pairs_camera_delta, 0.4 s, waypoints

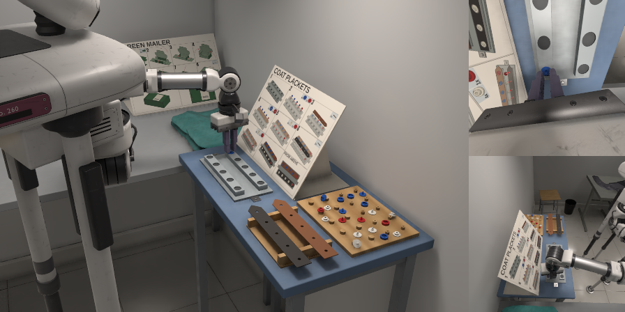R -13 -27 1579, 2 89 45, -84 26 -48, 13. Camera 741, -1 -89 -46

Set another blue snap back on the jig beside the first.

position x=+21 y=-19 z=-48 rotation rx=+0.0 ry=+0.4 rz=+0.2
